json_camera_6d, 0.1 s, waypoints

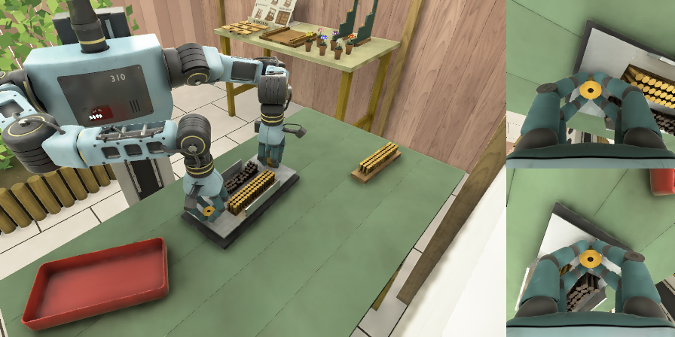R -108 104 703, 3 76 65, -99 -7 13, 4, tips 19 -10 130, 19 10 130, -19 10 130, -19 -10 130. L 54 -24 847, 3 76 65, -35 61 -71, 5, tips 19 11 131, 19 -11 131, -19 -10 130, -19 10 131. Base. Camera 582, -3 -77 -64
{"right": {"position": [-0.108, 0.104, 0.703], "rotation": [-0.141, 0.644, -0.752, -0.990, -0.067, 0.128], "gripper": 0.004, "thumb": [0.019, -0.010, 0.130], "index": [0.019, 0.010, 0.130], "middle": [-0.019, 0.010, 0.130], "ring": [-0.019, -0.010, 0.130]}, "left": {"position": [0.054, -0.024, 0.847], "rotation": [0.936, 0.206, -0.284, -0.350, 0.613, -0.708], "gripper": 0.005, "thumb": [0.019, 0.011, 0.131], "index": [0.019, -0.011, 0.131], "middle": [-0.019, -0.010, 0.130], "ring": [-0.019, 0.010, 0.131]}, "base": [0.000, 0.000, 0.000]}

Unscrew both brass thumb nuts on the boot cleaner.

{"right": {"position": [-0.108, 0.104, 0.703], "rotation": [-0.210, 0.638, -0.741, -0.977, -0.113, 0.179], "gripper": 0.021, "thumb": [0.018, -0.019, 0.131], "index": [0.019, 0.019, 0.131], "middle": [-0.019, 0.019, 0.131], "ring": [-0.019, -0.019, 0.131]}, "left": {"position": [0.054, -0.023, 0.848], "rotation": [0.906, 0.248, -0.343, -0.422, 0.593, -0.685], "gripper": 0.021, "thumb": [0.019, 0.019, 0.132], "index": [0.019, -0.019, 0.132], "middle": [-0.019, -0.019, 0.131], "ring": [-0.019, 0.019, 0.132]}, "base": [0.000, 0.000, 0.000]}
